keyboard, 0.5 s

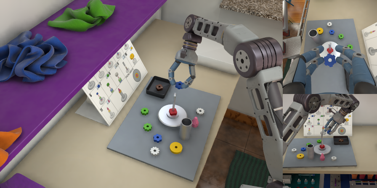R 158 788 854, -26 79 -55, -91 0 42, 29, tips 18 -23 147, 18 22 147, -18 25 147, -18 -25 147. Base. Camera 1821, 0 71 71, 100 1 0

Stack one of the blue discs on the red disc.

> a23 r9 s44 middle 0 -1 -1 ring 0 2 -1
